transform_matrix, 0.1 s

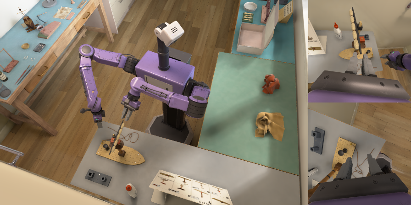R 470 -277 187, 20 -1 -98, -73 -67 -14, 46. L 421 -57 378, 69 -10 -72, -8 -99 6, 17. Base. Camera 768 409 1380, -43 -31 -85, -49 87 -7
right matrix: 0.658 -0.726 0.202 0.470 -0.739 -0.673 -0.012 -0.277 0.145 -0.141 -0.979 0.187; gripper: 0.046
left matrix: 0.724 -0.079 0.685 0.421 -0.013 -0.995 -0.101 -0.057 0.690 0.064 -0.721 0.378; gripper: 0.017
base: 0.000 0.000 0.000

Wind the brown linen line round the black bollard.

right matrix: 0.402 -0.910 0.107 0.450 -0.914 -0.406 -0.016 -0.277 0.058 -0.091 -0.994 0.128
left matrix: 0.618 -0.294 0.729 0.398 -0.112 -0.951 -0.289 -0.072 0.778 0.097 -0.621 0.336
